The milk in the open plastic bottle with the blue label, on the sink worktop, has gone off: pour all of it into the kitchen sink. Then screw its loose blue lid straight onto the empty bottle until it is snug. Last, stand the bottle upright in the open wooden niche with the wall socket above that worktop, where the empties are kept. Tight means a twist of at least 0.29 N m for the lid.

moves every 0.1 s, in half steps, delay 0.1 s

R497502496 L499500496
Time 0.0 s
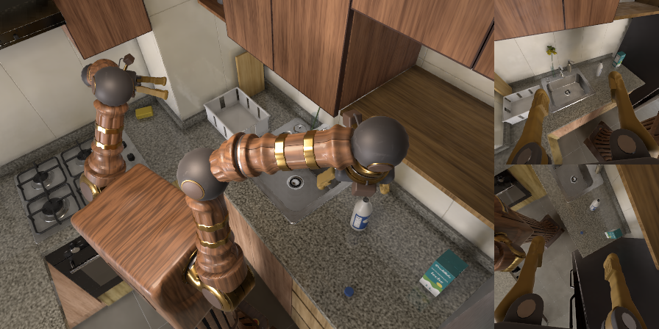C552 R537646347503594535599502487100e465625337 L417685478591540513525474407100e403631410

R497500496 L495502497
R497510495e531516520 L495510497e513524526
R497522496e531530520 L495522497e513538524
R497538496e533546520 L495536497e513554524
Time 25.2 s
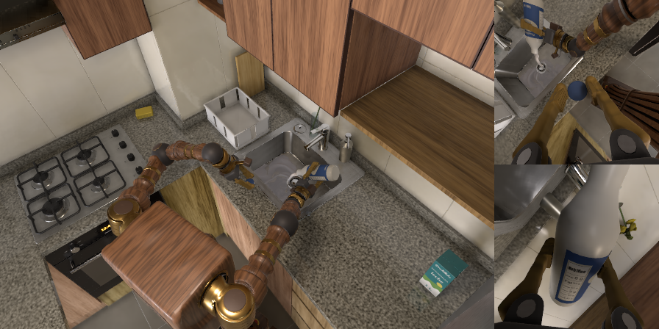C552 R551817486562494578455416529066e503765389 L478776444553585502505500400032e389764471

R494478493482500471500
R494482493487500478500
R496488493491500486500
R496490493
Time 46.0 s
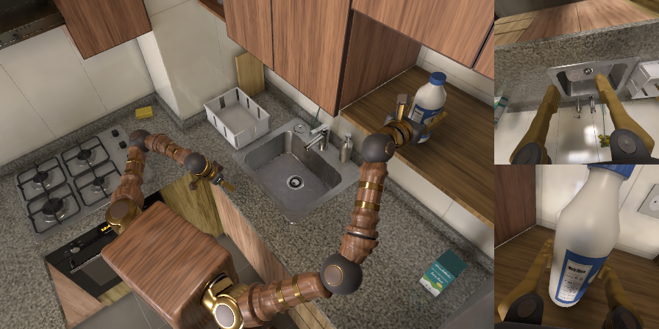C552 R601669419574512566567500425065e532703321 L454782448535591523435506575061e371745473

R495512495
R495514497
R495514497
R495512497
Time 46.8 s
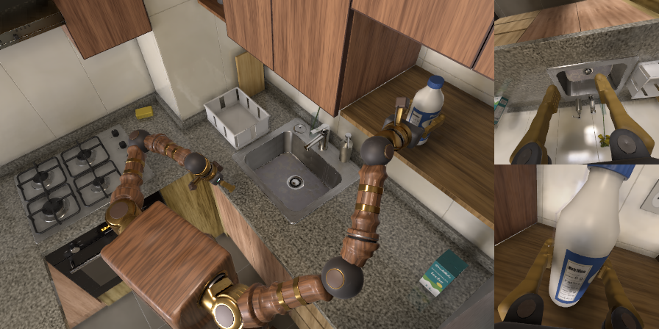C552 R601671419574512566567500426065e532705320 L454782448535591523435506576061e371745473

hold
R495500495
hold
R497500495500500500510
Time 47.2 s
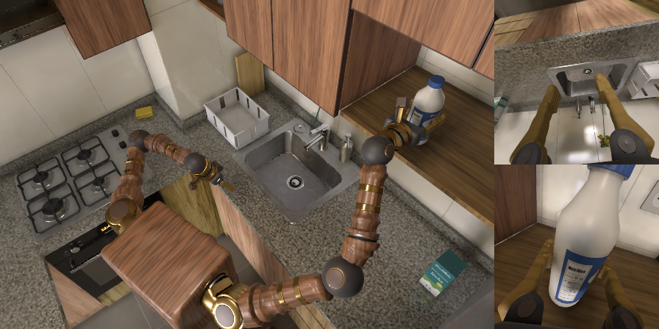C552 R601671419574512566567500426065e532705320 L454782448535591523435506576061e371745473

hold
R495500495500500500515
hold
hold
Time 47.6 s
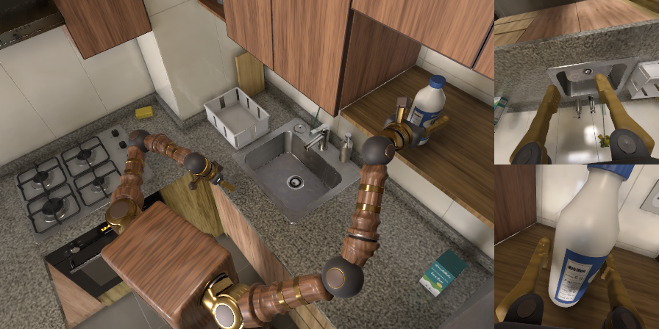C552 R601671419574512566567500426081e532705320 L454782448535591523435506575061e371745473

hold
R491500494500500500515
R485500487
R472500475
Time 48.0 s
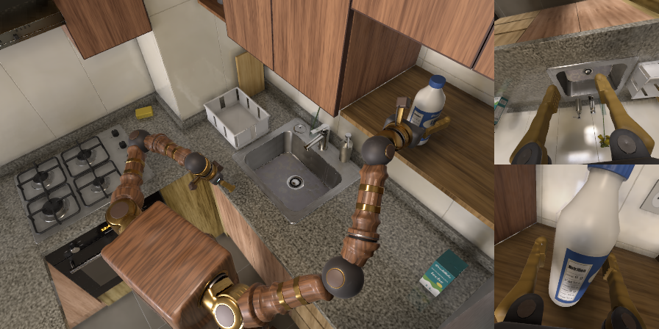C552 R601671419574512566567500426096e532705320 L454782448535591523435506575061e371745473

R455498460
R440498445
R430496435
R427494431
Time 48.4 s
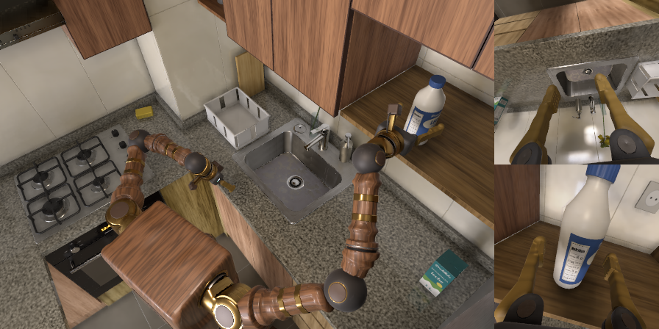C552 R594671412574512566567500425096e533705313 L454782448535591523435506576061e371745473

R427490433
R433488442
R448488453
R465490468
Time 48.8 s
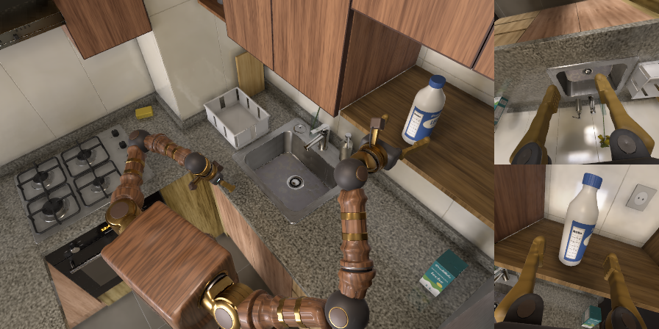C552 R582669402574511566567500426096e532707302 L454782448535591523435506576061e371745473

R480494484
hold
hold
hold
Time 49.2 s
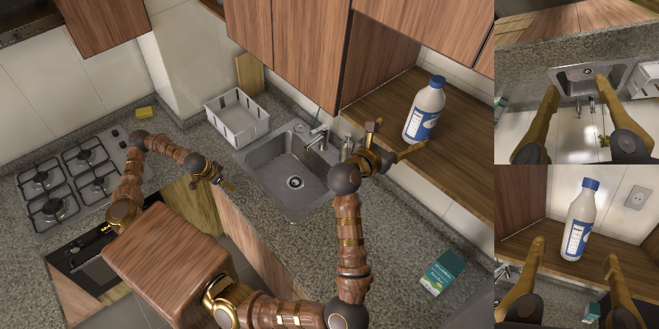C552 R579668399574512566567500426096e531707299 L454782448535591523435506575061e371745473

hold
hold
hold
hold
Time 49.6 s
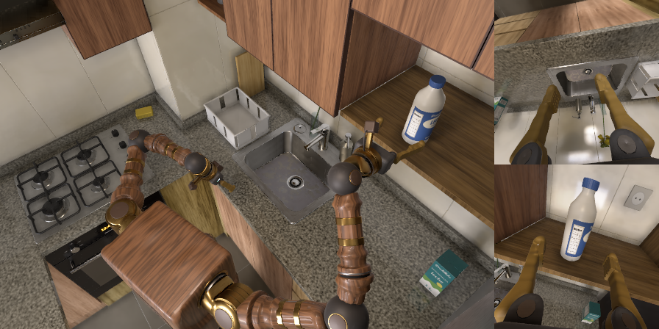C552 R579668399574512566567500426096e531707299 L454782448535591523435506575061e371745473

hold
hold
hold
hold
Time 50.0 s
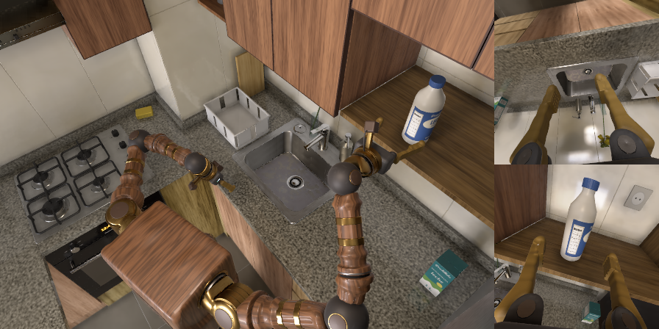C552 R579668399574512566567500426096e531707299 L454782448535591523435506576061e371745473

hold
hold
hold
hold
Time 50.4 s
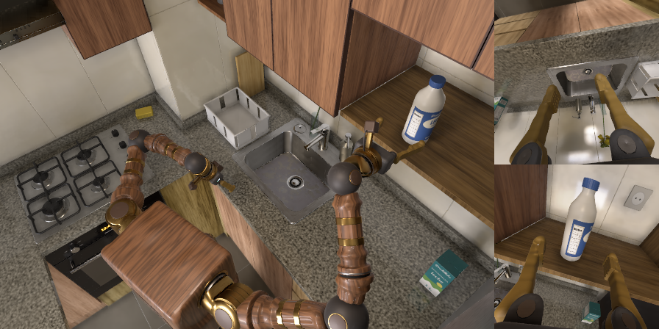C552 R579668399574512566567500426096e531707299 L454782448535591523435506575061e371745473

done
